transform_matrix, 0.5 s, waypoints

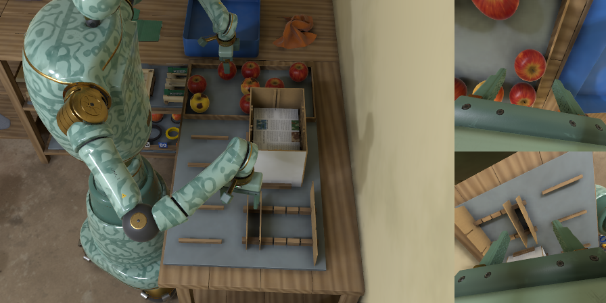R 453 -320 205, -1 0 -100, -99 16 1, 78. L 382 354 111, 1 22 -98, 0 98 22, 84. Base. Camera 483 -1120 1454, -5 61 -79, 100 5 -2
right matrix: -0.158 -0.987 -0.008 0.453 -0.987 0.158 -0.003 -0.320 0.004 0.008 -1.000 0.205; gripper: 0.078
left matrix: -1.000 0.002 0.012 0.382 0.004 0.976 0.216 0.354 -0.012 0.216 -0.976 0.111; gripper: 0.084
base: 0.000 0.000 0.000

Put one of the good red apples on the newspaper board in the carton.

right matrix: -0.158 -0.987 -0.009 0.453 -0.987 0.158 -0.003 -0.320 0.005 0.008 -1.000 0.206
left matrix: -1.000 0.003 0.011 0.380 0.005 0.975 0.224 0.370 -0.010 0.224 -0.975 0.044
